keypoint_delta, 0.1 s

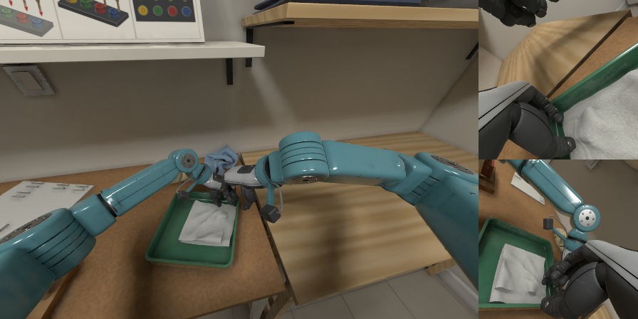R -5 341 261, -6 100 5, -79 -8 61, 30, tips 15 24 124, 21 68 125, 4 70 125. L -49 473 352, 2 100 0, -99 2 -14, 15, tips 15 -26 124, 15 -68 125, 6 -44 74. Base. Head -12 38. Camera 499, 0 62 79, 100 0 0

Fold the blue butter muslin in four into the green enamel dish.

R500500500496500503504500497t500500500i500500500m500500500 L500497500t500500500i500500500m500500500 E499500
